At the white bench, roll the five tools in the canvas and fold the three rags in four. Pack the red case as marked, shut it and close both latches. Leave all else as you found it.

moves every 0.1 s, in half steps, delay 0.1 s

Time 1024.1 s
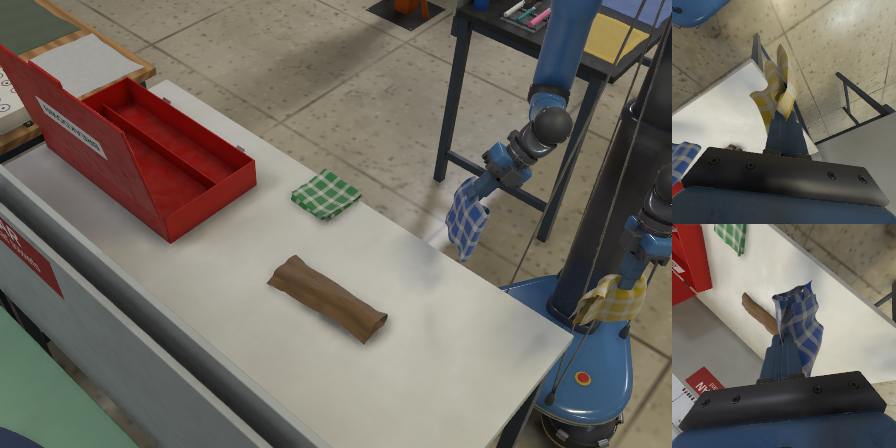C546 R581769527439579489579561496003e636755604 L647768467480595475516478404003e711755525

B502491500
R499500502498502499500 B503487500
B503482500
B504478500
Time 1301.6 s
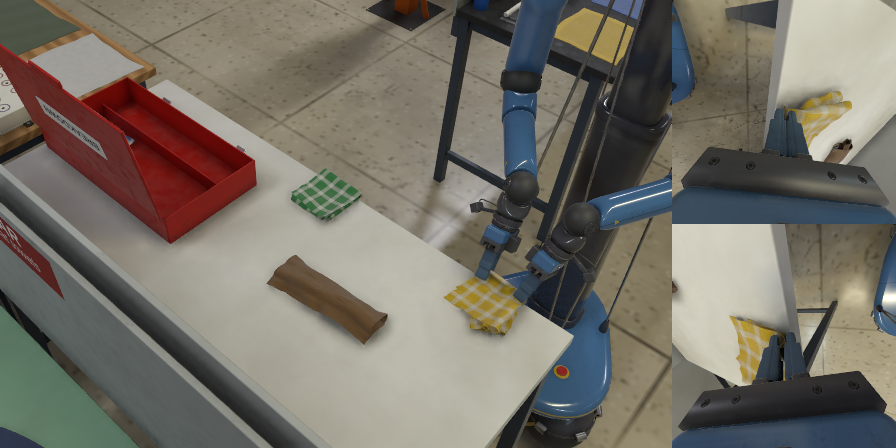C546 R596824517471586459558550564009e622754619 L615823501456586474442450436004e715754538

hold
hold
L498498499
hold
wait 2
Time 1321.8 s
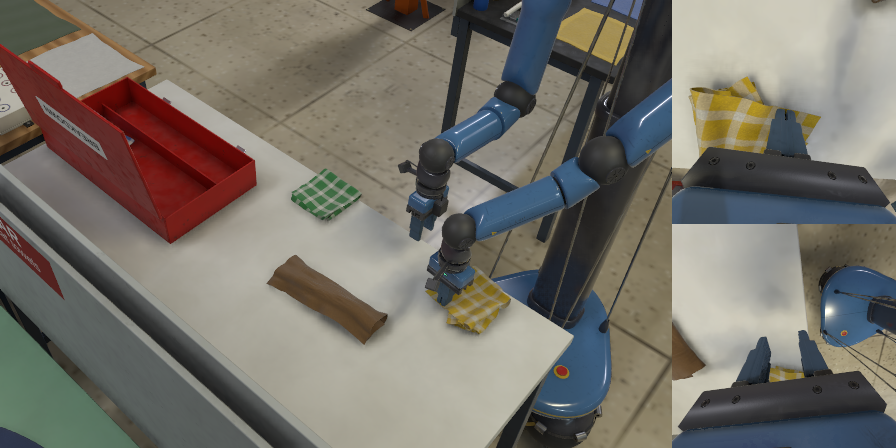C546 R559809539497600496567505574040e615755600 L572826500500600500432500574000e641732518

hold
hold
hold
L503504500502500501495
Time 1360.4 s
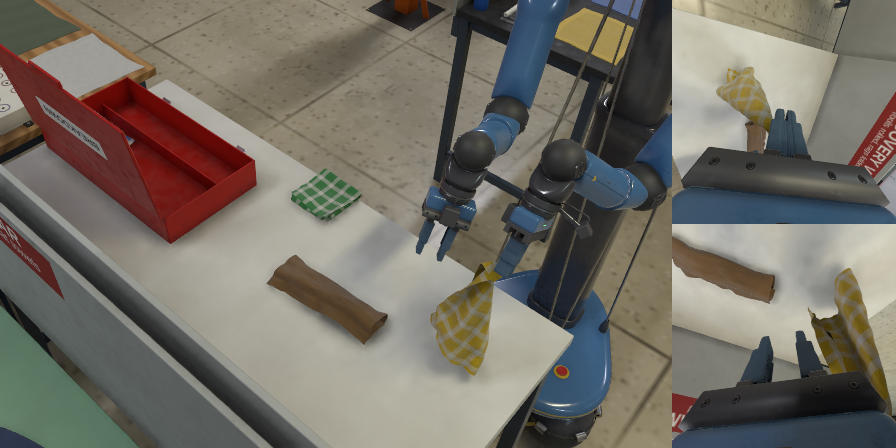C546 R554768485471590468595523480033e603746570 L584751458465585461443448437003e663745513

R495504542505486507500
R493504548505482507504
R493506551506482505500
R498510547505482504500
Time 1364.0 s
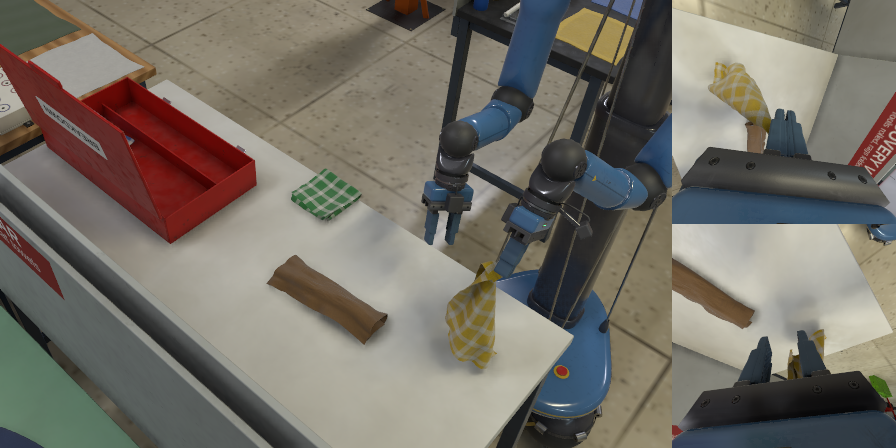C546 R564784508491592462596518519037e612754594 L584751458465585461443448437003e663745513

hold
hold
hold
hold
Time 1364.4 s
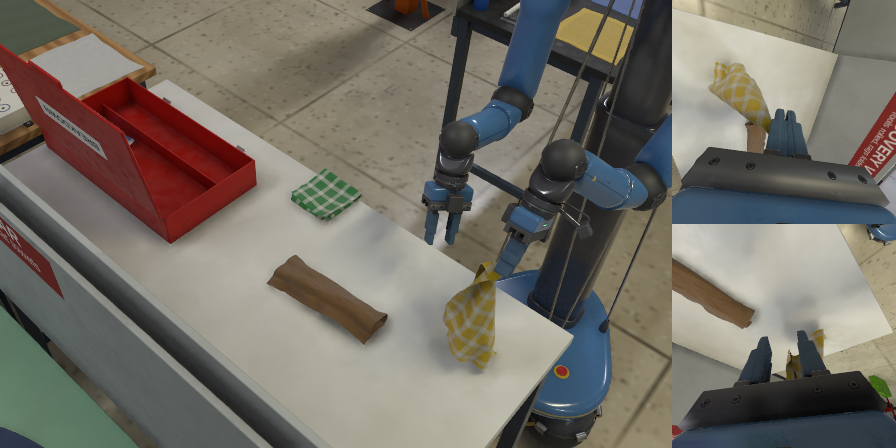C546 R564784508491592462596518519037e612754594 L584751458465585461443448437003e663745513

hold
hold
hold
hold
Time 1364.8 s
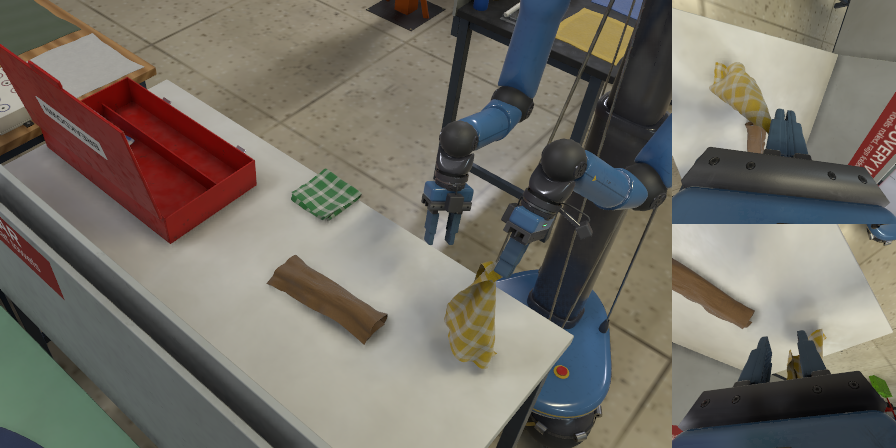C546 R564784508491592462596518519037e612754594 L584751458465585461443448437003e663745513

hold
hold
hold
hold
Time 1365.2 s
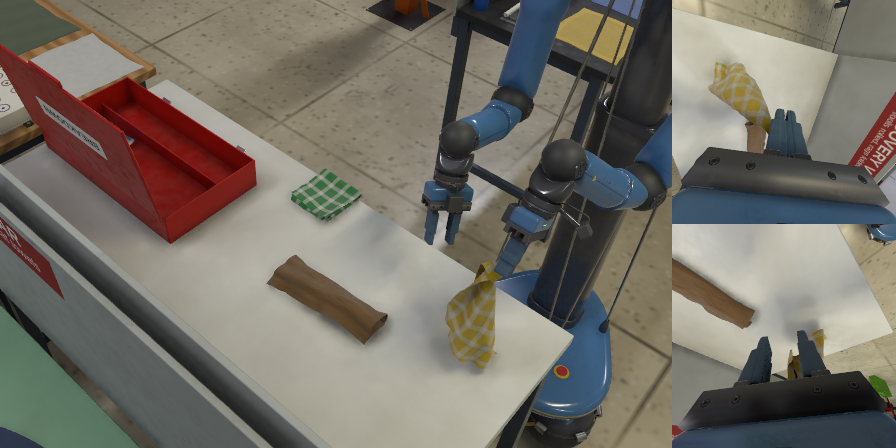C546 R564784508491592462596518519037e612754594 L584751458465585461443448437003e663745513

hold
hold
hold
R502508488495500496500
R503516477488502493500
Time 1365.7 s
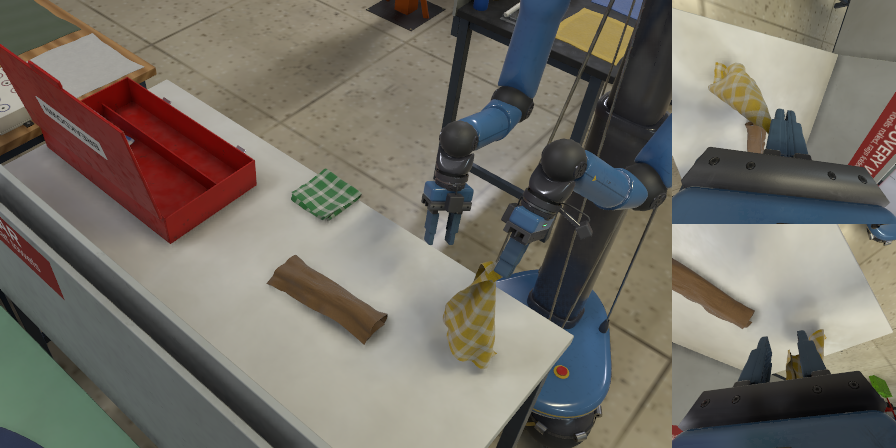C546 R564785508491592461596518519037e612754594 L584751458465585461443448437003e663745513

R503522467482506491500
R504526460478508490497
R505528458476506488500
R507528457474506487500
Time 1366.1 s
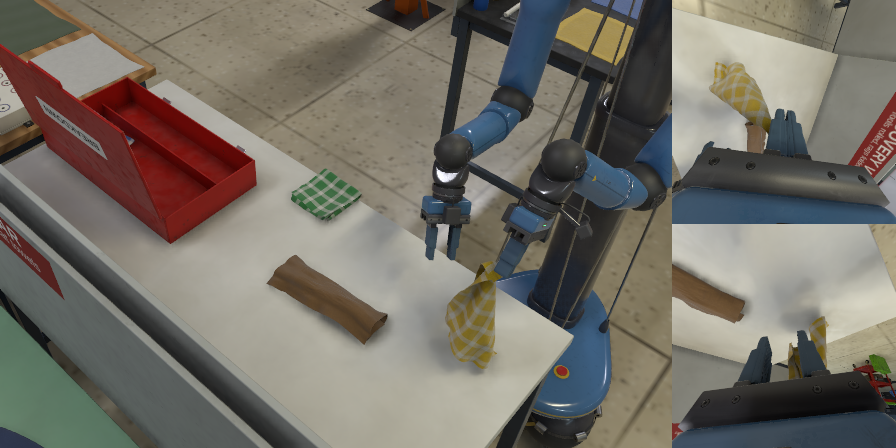C546 R564790500496586449598513513037e612754594 L584751458465585461443448437003e663745513

R505528455474506487500
R504528457476506488500
R504526460478508490500
R506522464479506491500
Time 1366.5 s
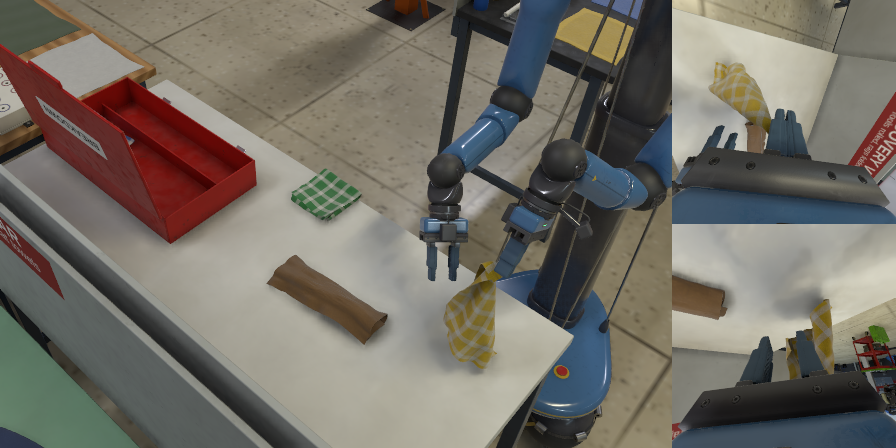C546 R565797490500575434600505507034e612754594 L584751458465585461443448437003e663745513

R504518470482504493500
R503514477487504494500
R502506488493502497500
hold
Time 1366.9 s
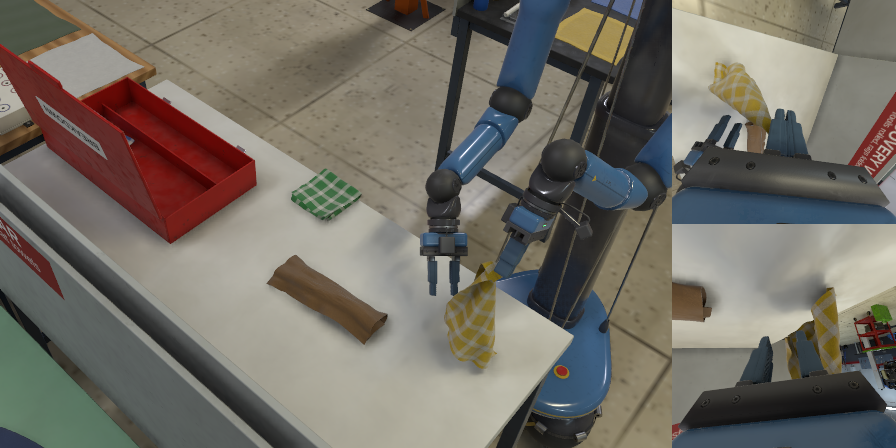C546 R566801484502567426600500503034e611754593 L584751458465585461443448437003e663745513

R500498500
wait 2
R502500494
R503500487500500500497
R503502480
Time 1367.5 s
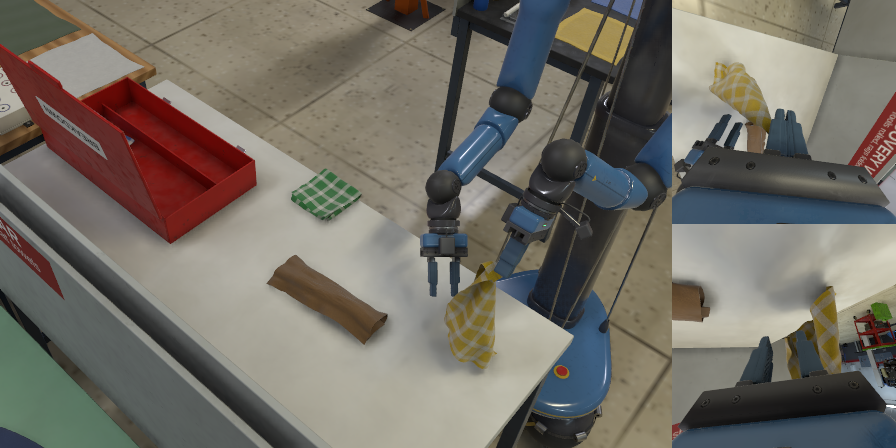C546 R566801483502566425600500503034e611754592 L584751458465585461443448437003e663745513

R503502477
R503502474498500499500
R503502474
R504502475
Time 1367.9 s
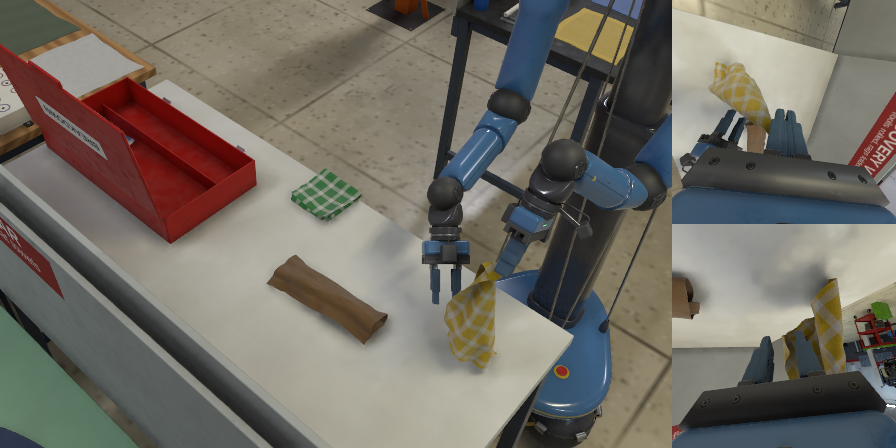C546 R567801478502566425600500503031e609753589 L584751458465585461443448437003e663745513

R502504476
R500506477
R501504480
R501502483
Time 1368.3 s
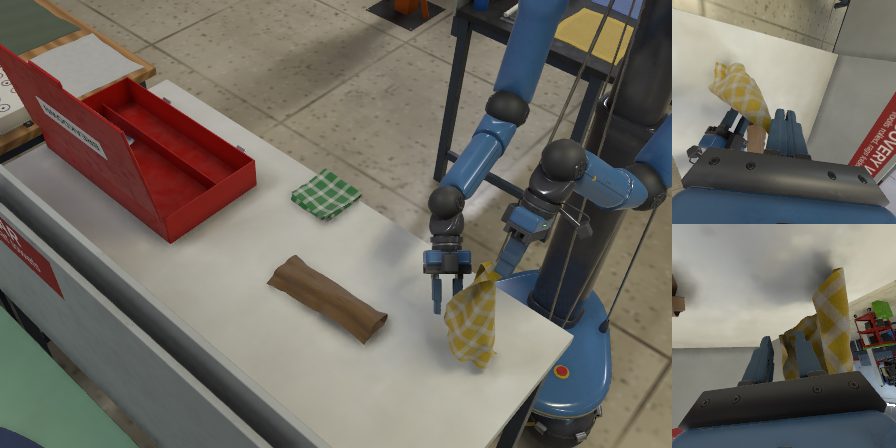C546 R567802473502566425600500503031e607752584 L584751458465585461443448437003e663745513

R500504487
hold
hold
hold
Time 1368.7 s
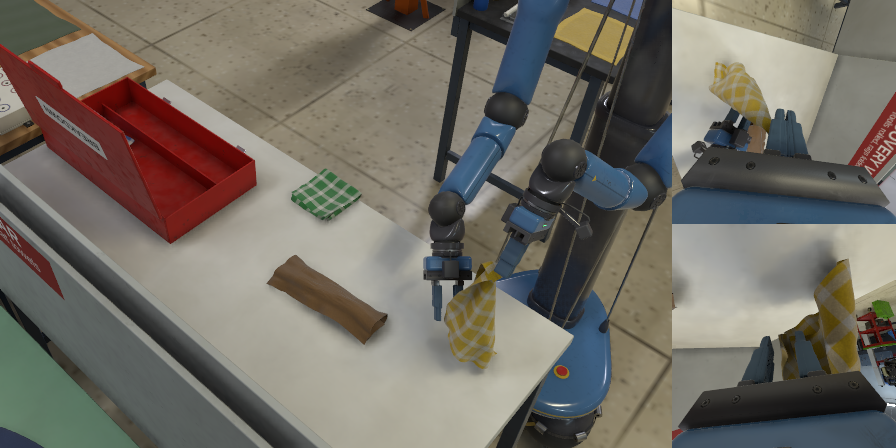C546 R567803470502566425600500503031e606751582 L584751458465585461443448437003e663745513

hold
R500500500500502500492
hold
hold
hold
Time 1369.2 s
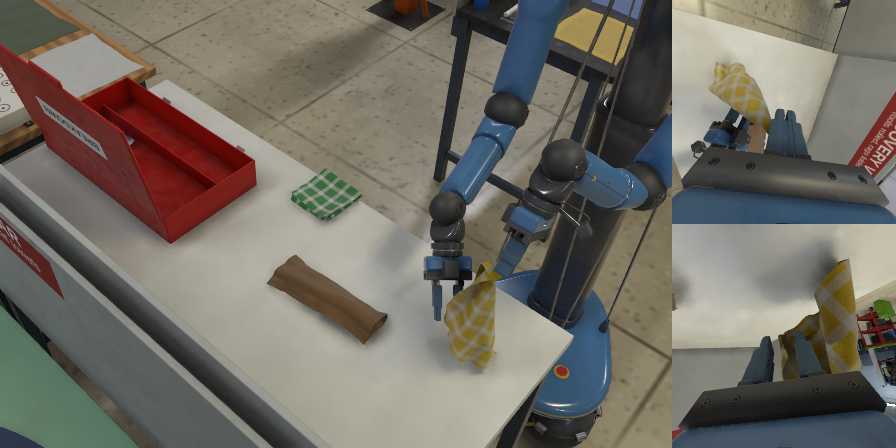C546 R567803470502566425600500502031e606751582 L584751458465585461443448437003e663745513

hold
hold
R502498501500500500492
hold
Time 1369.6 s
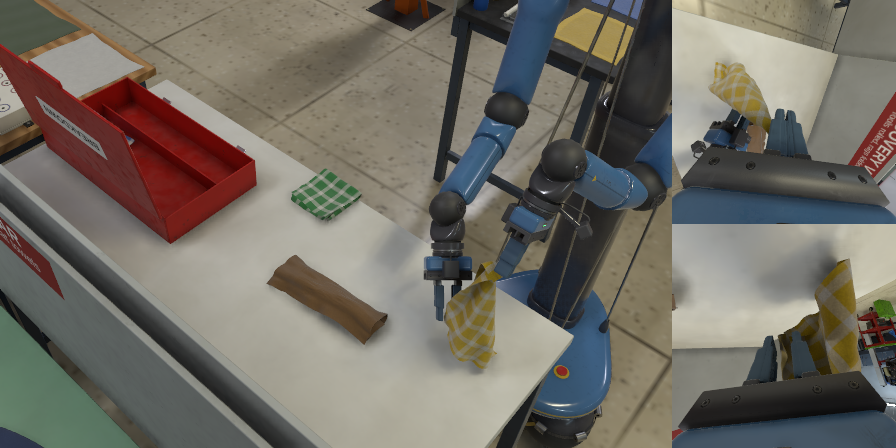C546 R567803470502566425600500502023e606751582 L584751458465585461443448437003e663745513

hold
R500500500500500500493
hold
hold
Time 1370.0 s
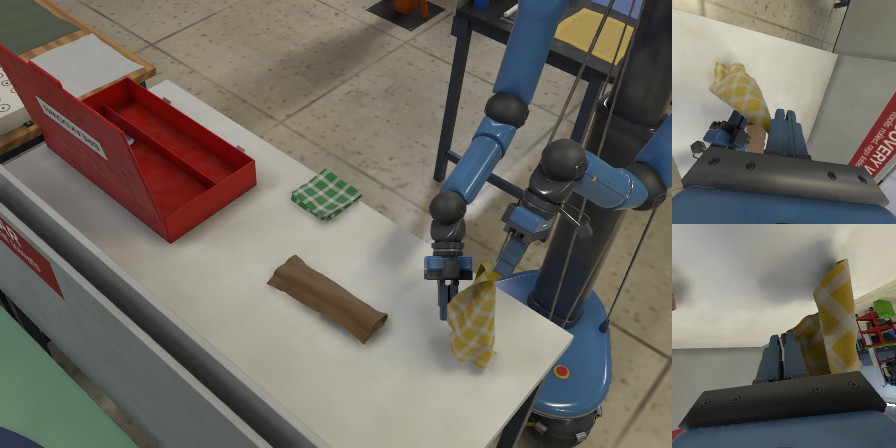C546 R567803470502566425600500502007e606751582 L584751458465585461443448437003e663745513

hold
R500498500500500500495
hold
hold
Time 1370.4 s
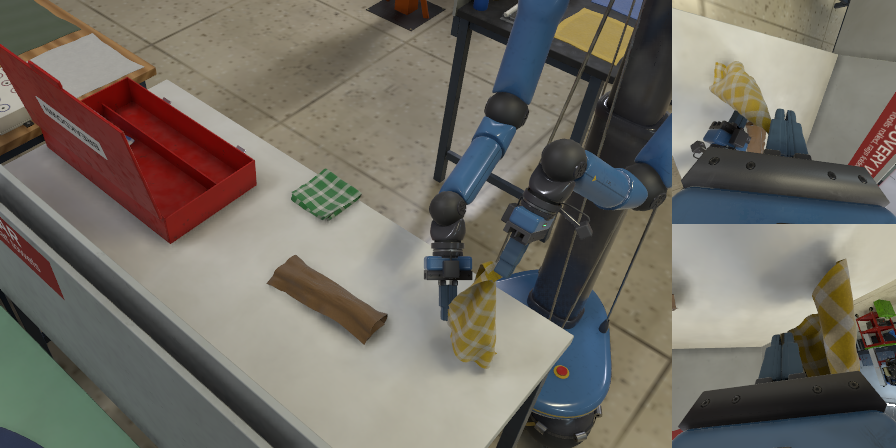C546 R567803470502566425600500502002e606751582 L584751458465585461443448437003e663745513

hold
hold
hold
hold
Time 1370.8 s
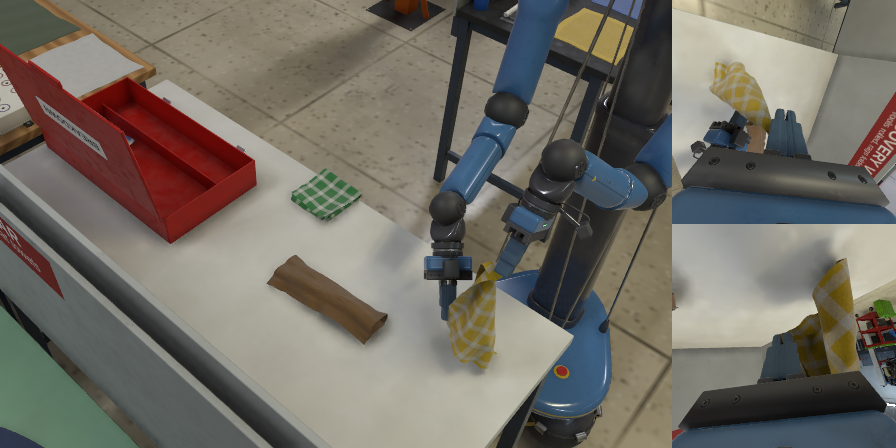C546 R567803470502566425600500502002e606751582 L584751458465585461443448437003e663745513

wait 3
R496488505503500502500 L505500494
R491474508507502503500 L511500486
R486464512509506505500 L516498480
R482456513511508506500 L519498477
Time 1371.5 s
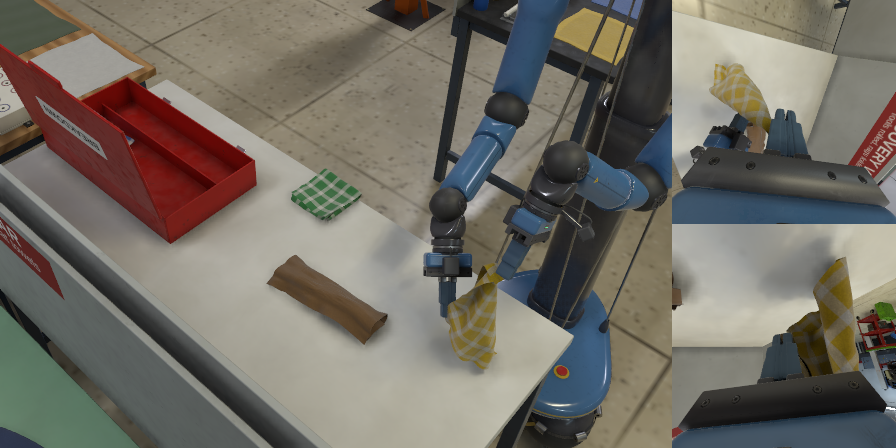C546 R566800471500568427600501501002e606751582 L585751456465585461443448437003e663745512

R480454515512508507500 L519500477
R480452515512508507500 L517502478
R482452513512510507500 L516502480500500497500
R481452511512510507500 L513500480
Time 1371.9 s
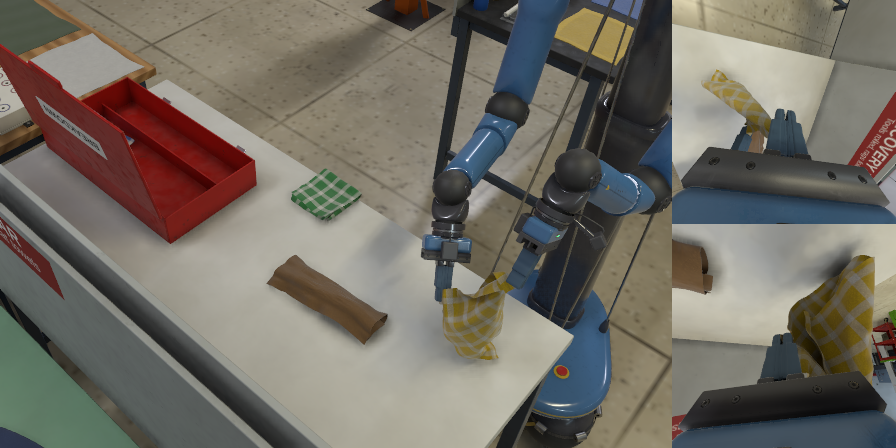C546 R562790474492574433600506495002e607751582 L589751451465585461443448437003e665745510

R483450509512510507500 L512500479501500498500
R481450511512512507500 L513502480
R481452511512512507500 L512502482
R484452508512510507500 L512500482501498498500
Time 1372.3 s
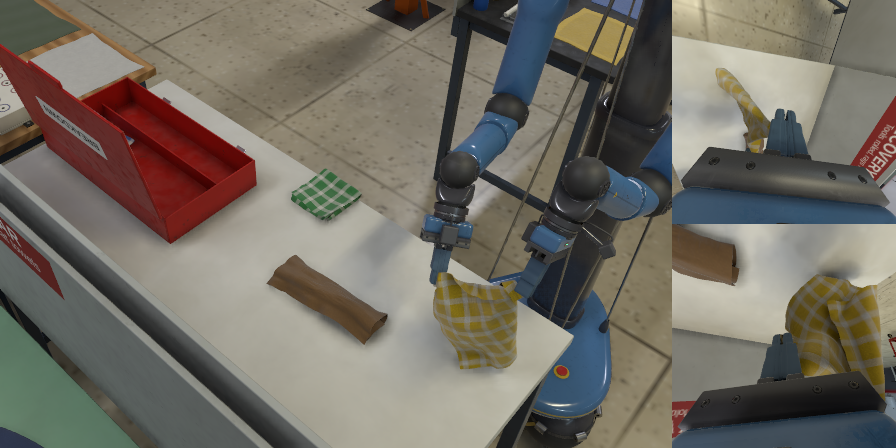C546 R558779476483579441598512488002e606750579 L592751447466586462442449437003e666745508

R489450504512510504500 L509500482
R492448501509510502500 L506500487
R493448499510510500500 L504500488
R493448499510508500500 L504500488
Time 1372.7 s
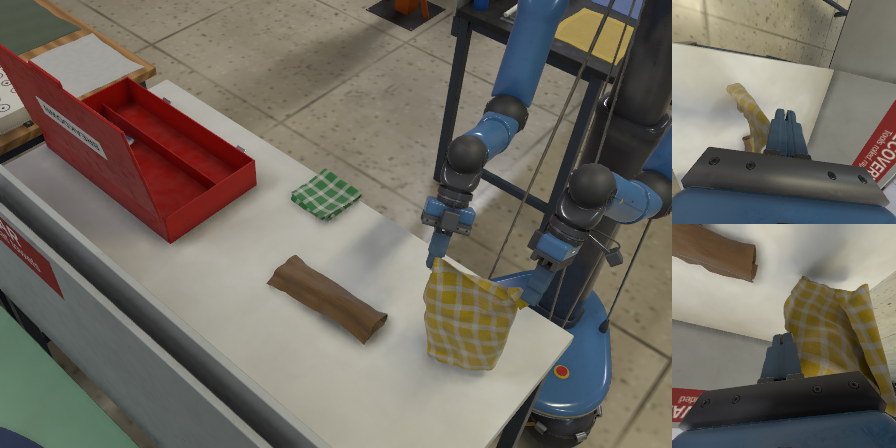C546 R555768478476583449597517481002e604748574 L594752443467586462442450436003e666744506

R494452498509508502500 L504500488
R494456498509508502500 L503500490
R496462499507506501500 L505500491501500498500
R497472500506506502500 L503500493
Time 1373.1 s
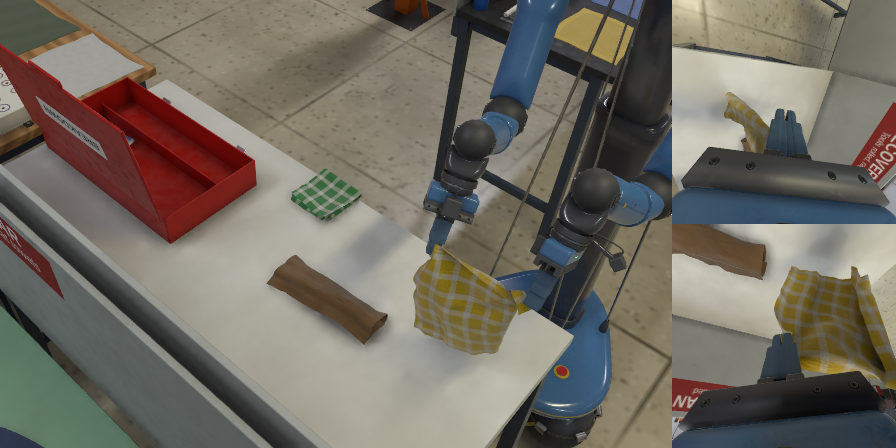C546 R553757477472586457595519476002e601744566 L594752440467586462442450436003e666744505

R499486502 L502500497500500500500
R499496502
hold
hold
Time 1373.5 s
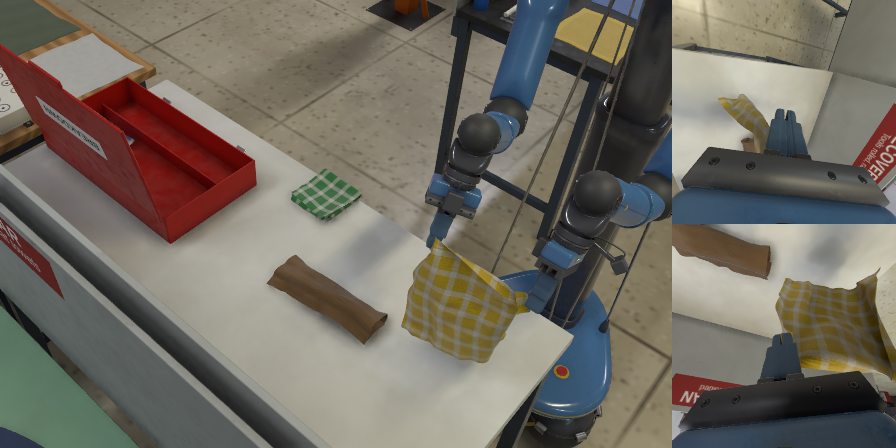C546 R553754477470587460594521475002e600742563 L595752439467587463442450436003e666744505

hold
hold
hold
hold
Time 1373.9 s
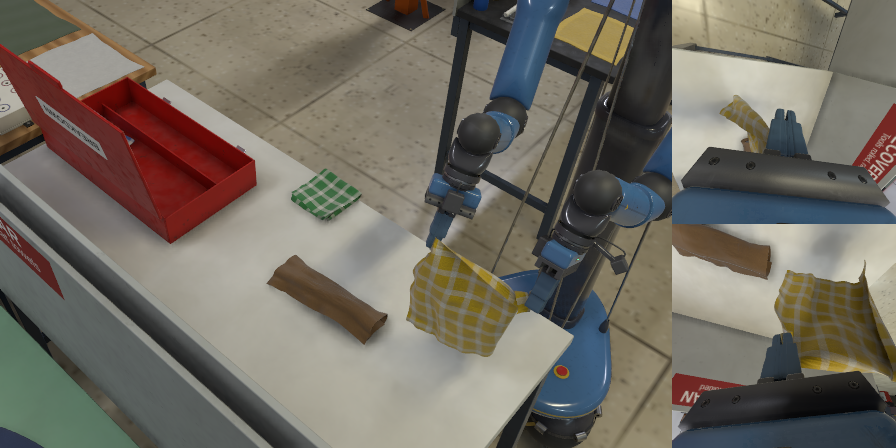C546 R553754477470587460594521475002e600742563 L595752439467587463442450436003e666744505

hold
hold
hold
hold
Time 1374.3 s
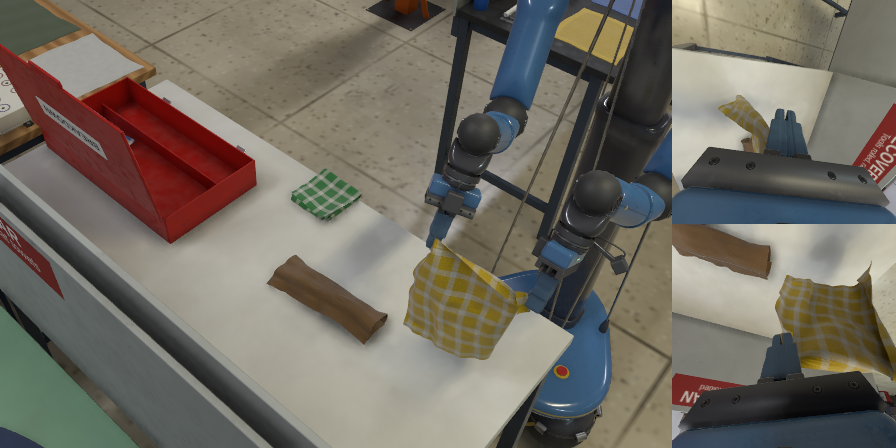C546 R553754477470587460594521475002e600742563 L595752439467587463442450436003e666744505

hold
hold
hold
hold
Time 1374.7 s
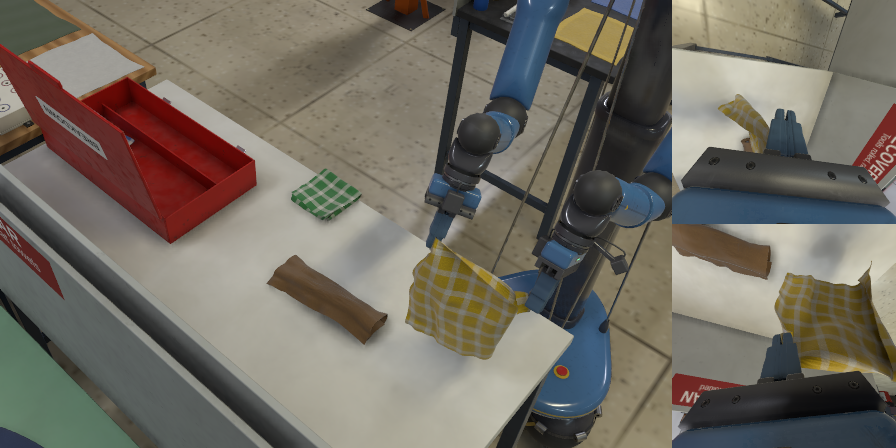C546 R553754477470587460594521475002e600742563 L595752439467587463442450436003e666744505

hold
hold
hold
hold
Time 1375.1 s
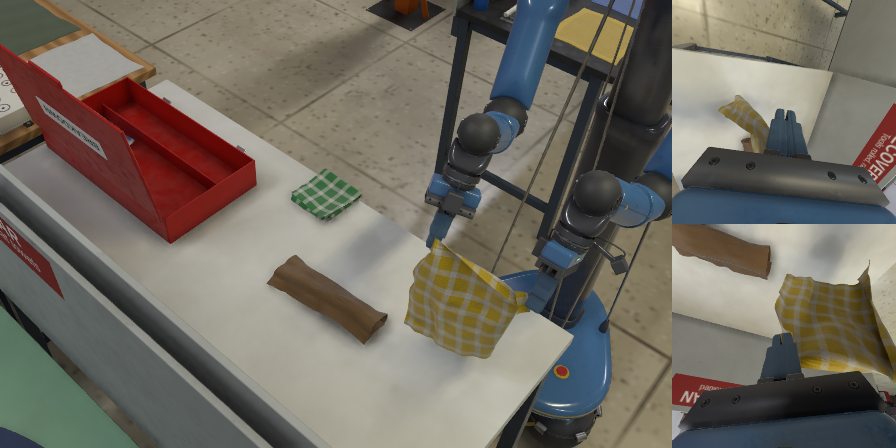C546 R553754477470587460594521475002e600742563 L595752439467587463442450436003e666744505

hold
hold
hold
hold
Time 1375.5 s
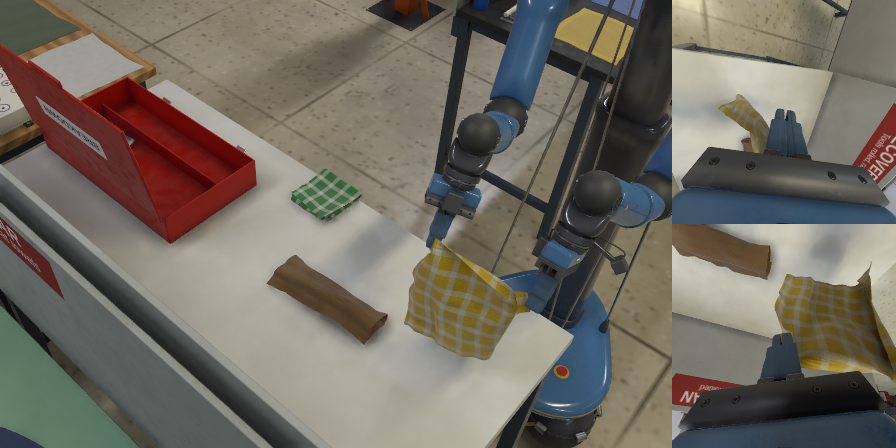C546 R553754477470587460594521475002e600742563 L595752439467587463442450436003e666744505

hold
hold
L500500500497508498500
L500500500495516493500
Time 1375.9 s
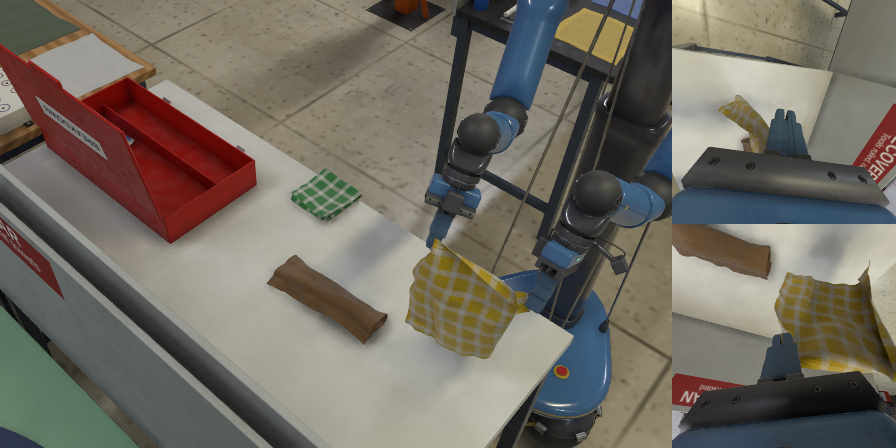C546 R553754477470587460594521475002e600742563 L595752439467587463442450436003e666744505

L500498500492520491500
L500498500489526488500
L502500501489528488500
L502500501490528487500
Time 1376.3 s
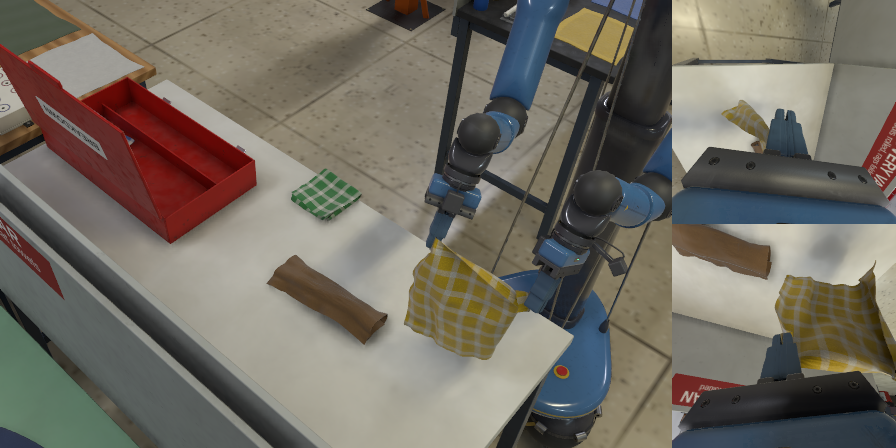C546 R553754477470587460594521475002e600742563 L595752439466587463429451449003e666744505

L500500500490528487500
L500500500489528488500
L500500500489526488500
L502498501489526488500
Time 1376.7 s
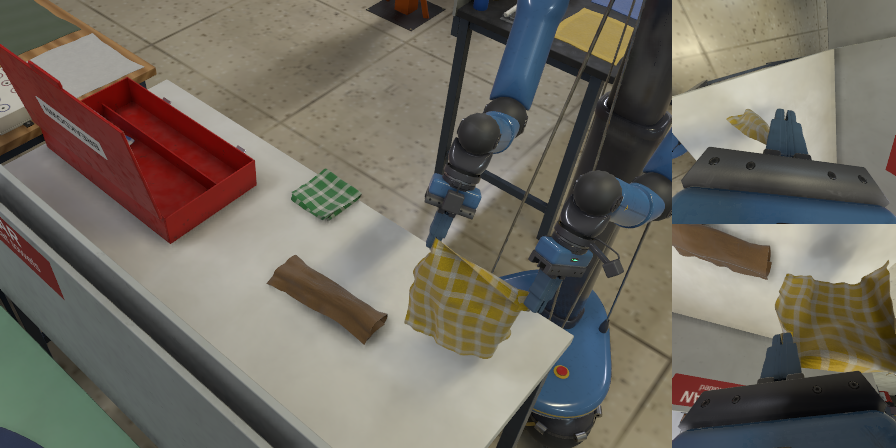C546 R553754477470587460594521475002e600742563 L595752439466587464416455470003e666743505

L502498501489528488500
L500500500489528488500
L500500500489528488500
L500500500488528486500
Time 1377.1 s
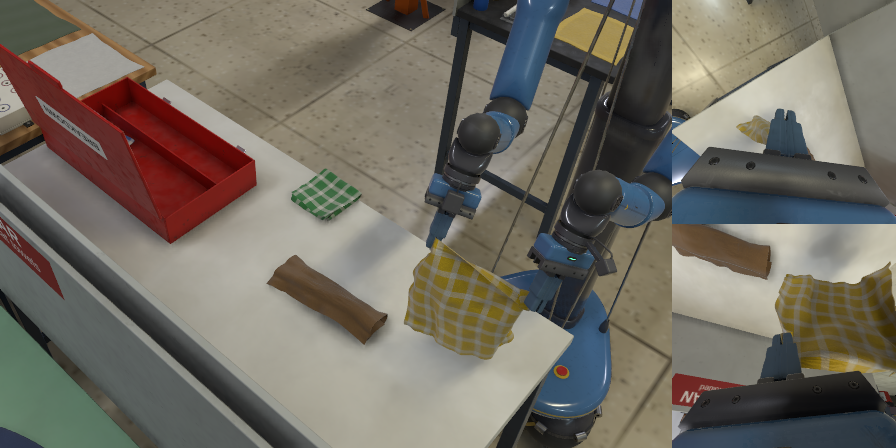C546 R553754477470587460594521475002e600742563 L594752440466587463408461493003e666744505

L500500500488528486500
L499500502489526488500
L500500503489526488500
L502500501489528488500
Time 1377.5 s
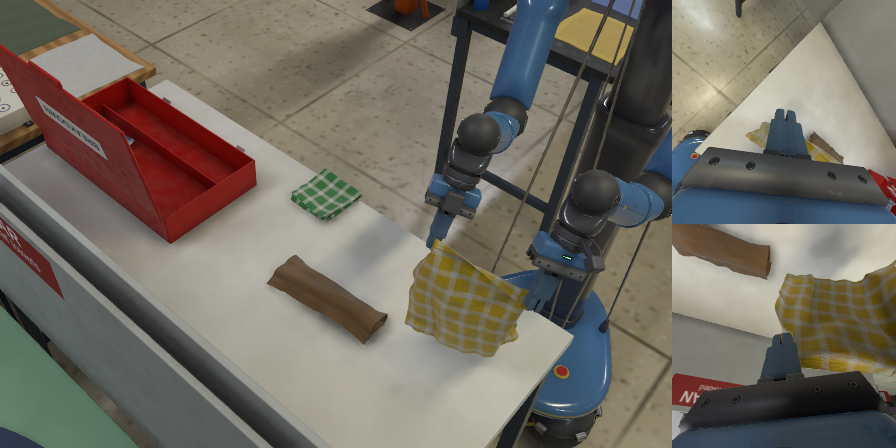C546 R553754477470587460595521475002e600742563 L594752440467587463406470516003e666743505

L500500500489528488500
L500500500490528487500
R499498502 L500502500488528486500
L500502500487526487500
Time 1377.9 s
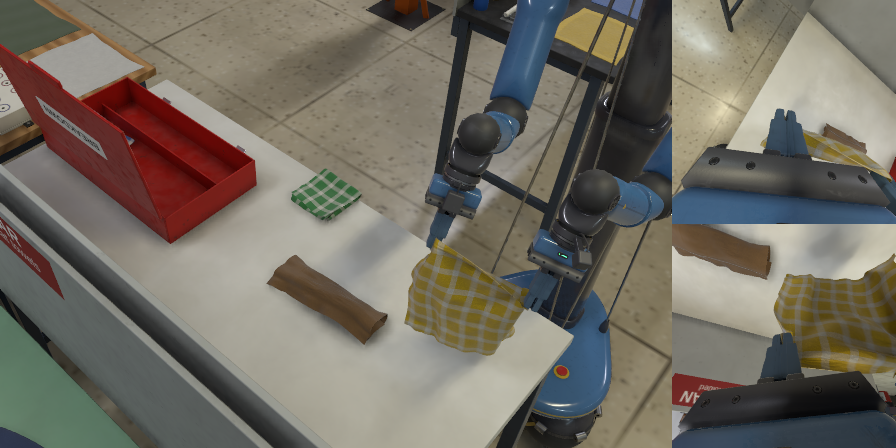C546 R553754477470587460595521475002e600742563 L594752440466587464410481538003e665743505

L502500501489526488500
L503500500490524490500
L503500500492518491500
L503500500493514492500
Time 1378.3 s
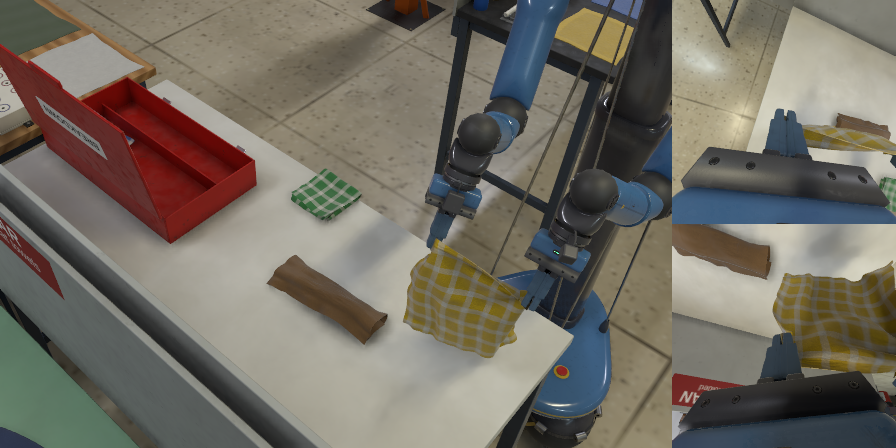C546 R553754477471587460595521475002e600742563 L593752441466587463418492557004e666744505

hold
hold
L502500497498500499500
hold
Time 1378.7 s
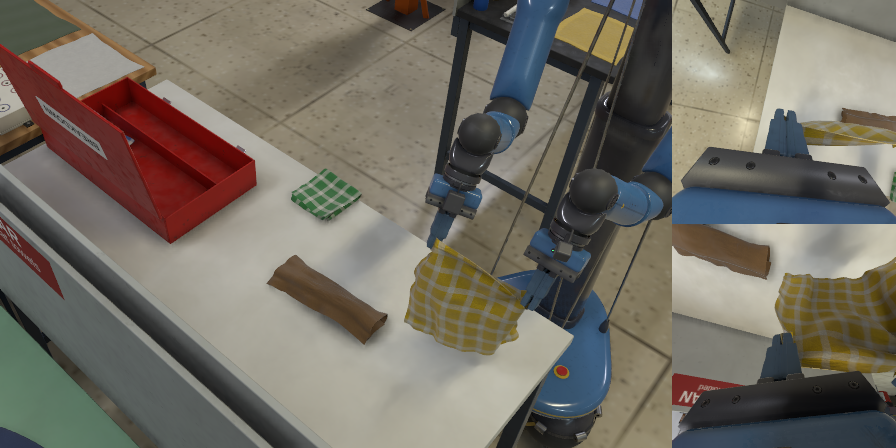C546 R553754477471587460595521475002e600742563 L593752441466587463422496562004e665744505

hold
hold
hold
hold
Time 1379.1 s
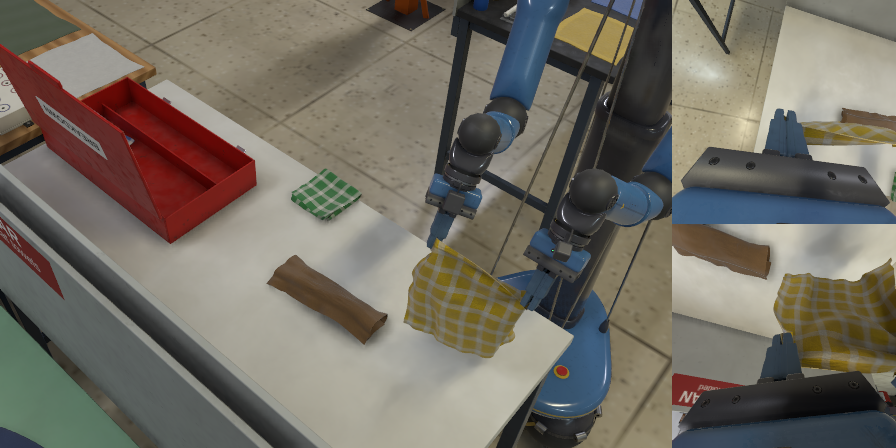C546 R553754477471587460595521475002e600742563 L593752441466587463422496563004e665744505

hold
hold
hold
hold
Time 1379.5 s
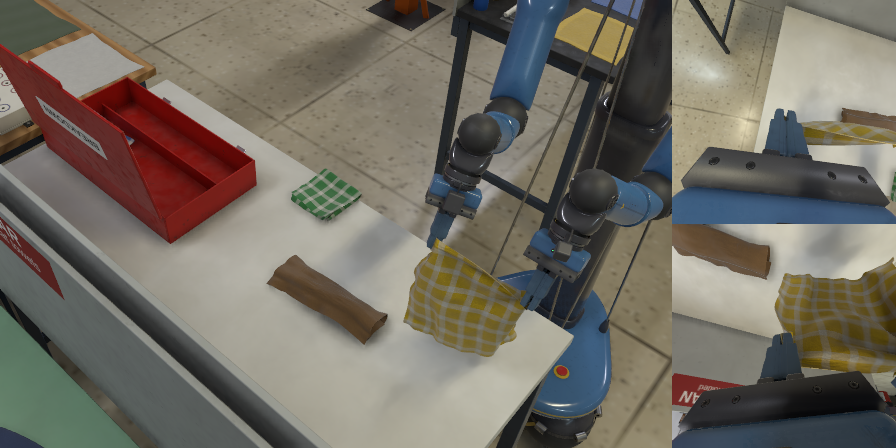C546 R553754477471587460595521475002e600742563 L593752441466587463422496563004e665744505

hold
hold
hold
hold
R487500497502502501500 L492504494
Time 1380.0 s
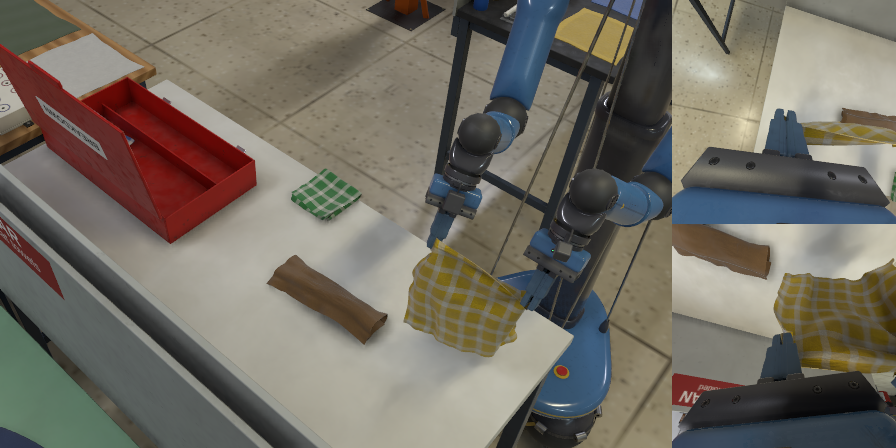C546 R553754477471587460595521475002e600742563 L593752441466587463422496563004e665744505

R473502492503502502500 L478506490
R461502484502504504500 L466508485
R455504479503504505500 L458508482
R457510473 L460512473
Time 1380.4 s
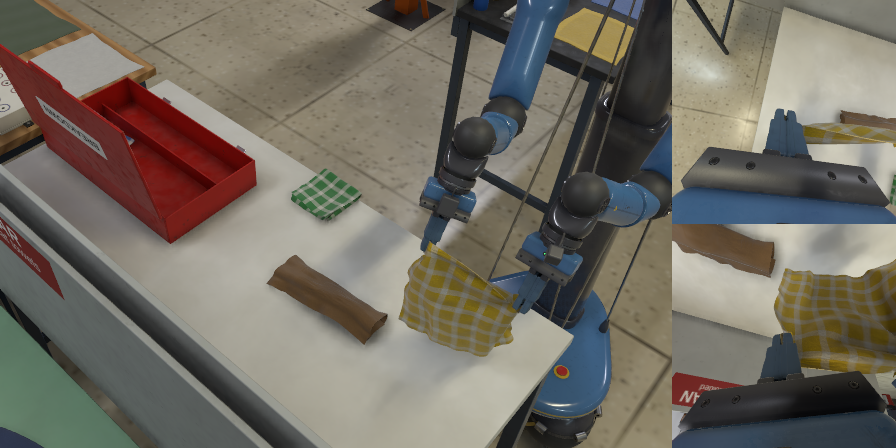C546 R549754475469587462594522474002e598740561 L588753439466587463422496563003e663742504

R464514468500502503500 L466516465
R466516465499502502500 L469518462498498499500
R469518468 L472518465
R478528480500500500500 L483528476501500498500
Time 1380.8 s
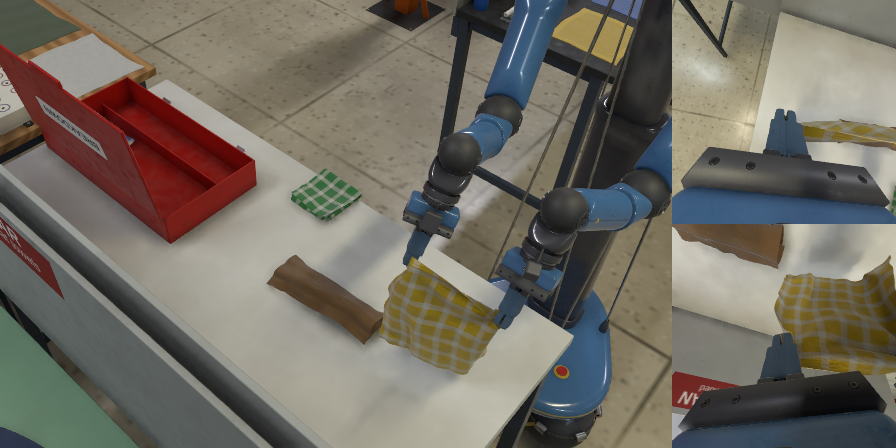C546 R541757468467587463593524474002e594735556 L580757433467587463422497563003e657737500

R491538493501500498500 L495540491502500497500
R507540511502502497500 L509540507502498497500
R517534524502502497500 L521536522502498497500
R526530531502500497500 L530532529502500497500
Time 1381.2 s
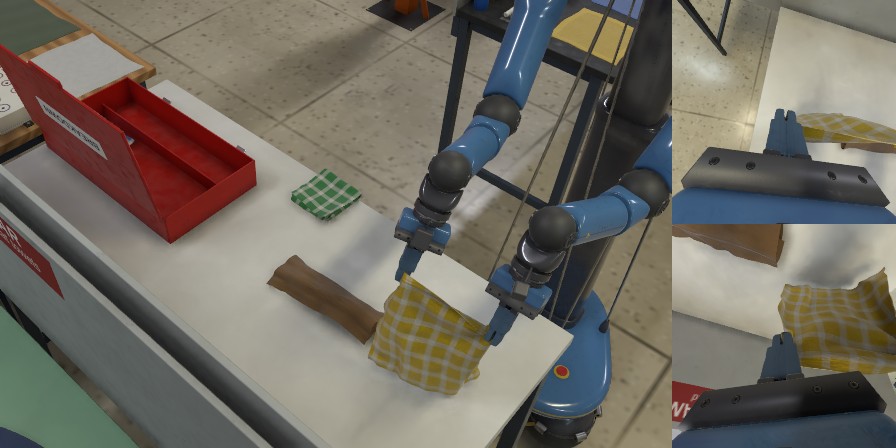C546 R539765466468588465594523474002e594735555 L578765430468588465422497563003e656736499

R529528534505500497500 L533528532504500495500
R528528535505500497500 L533530532504498495500
R527530534504500495500 L532532531504498495500
R527534534 L529534531504500495500
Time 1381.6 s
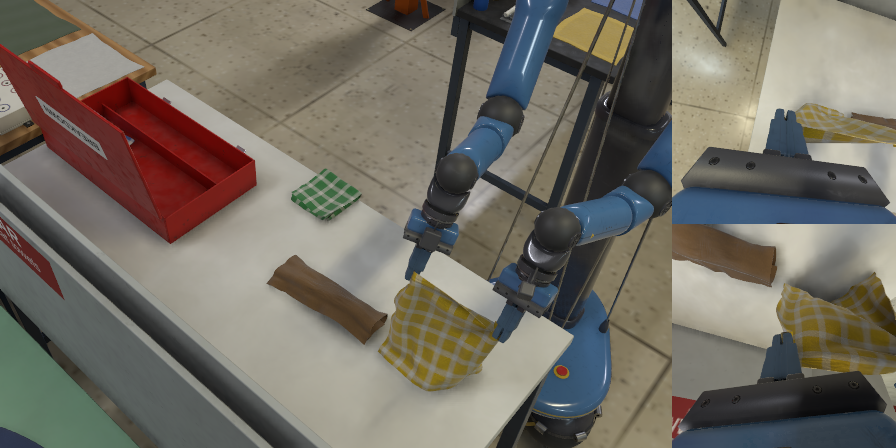C546 R545772472471590467594522475002e597739561 L584771437471590467422498563003e662741504

R528534532504502498500 L529534531502500497500
R528532532504502498500 L532534531502498497500
R528530532502500497500 L532534531502498497500
R527532534502500497500 L529532531502500497500
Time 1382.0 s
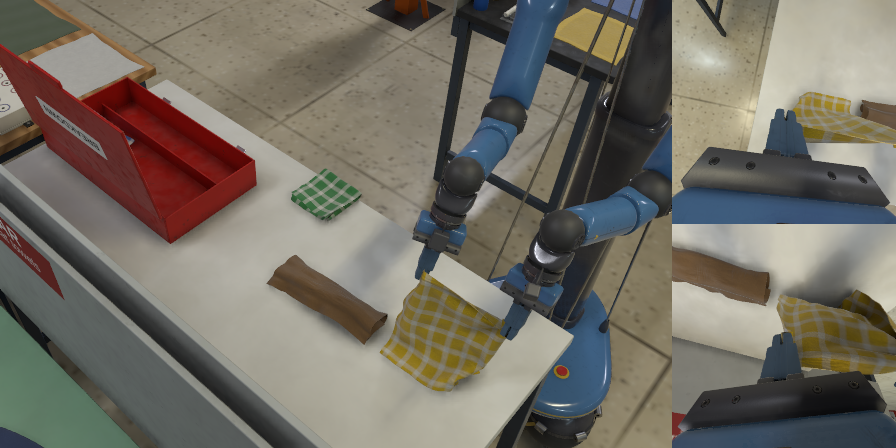C546 R551779479473591470595520475002e601744567 L590779444473591469422498562003e668746509

R525532533504502498500 L529532531504500495500
R526534531504502498500 L530534529
R526534531502500497500 L530536529502498497500
R526534531502500497500 L530536529504498495500
